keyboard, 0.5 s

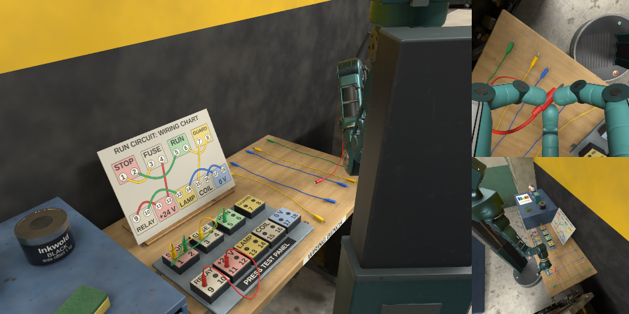R 393 530 1094, 14 99 -2, -60 7 -80, 10, tips 0 -14 136, 11 6 136, -12 7 136. Base. Camera 757, -2 48 87, 100 4 0

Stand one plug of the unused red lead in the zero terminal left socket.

> a110 f25 s53 q8 j3 x10 thumb 0 3 -2 index -3 -2 -3 middle 3 -3 -3
